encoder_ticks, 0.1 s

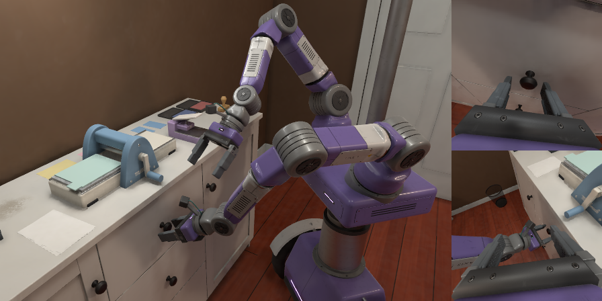R joints -7 31 19 119 57 -19 101, 521 36 884, 65 37 -67, 50 -87 0, 94. L joints 7 71 6 89 135 29 -7, 632 6 656, 67 -56 -50, -64 -77 0, 61. Torso joints 80. Camera 660 824 1352, -22 -86 -47, -97 25 0
1973,2401,2267,3404,2693,1833,3198,94,2132,2857,2115,3056,3584,2384,1968,61,80

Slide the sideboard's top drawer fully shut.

1973,2401,2267,3404,2693,1833,3198,94,2159,2817,2099,3138,3577,2429,1948,66,80
